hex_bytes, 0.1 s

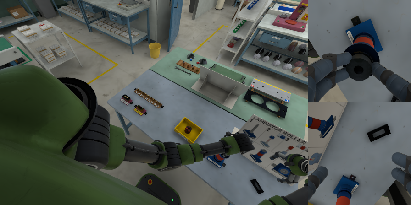R 647 746 107, 0 100 0, -7 0 -100, 86, tips 0 -52 146, 12 51 147, -12 51 147. L 438 797 204, -9 100 -3, 93 10 35, 24, tips 0 22 145, 12 -19 146, -12 -20 145. Base. Camera 1826, 0 81 59, 100 0 0

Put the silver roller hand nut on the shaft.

80080080080080080050A8008008008008008008008008008017FA7FA8047DB688D2580085B81A8007BF8138007BF813800800800
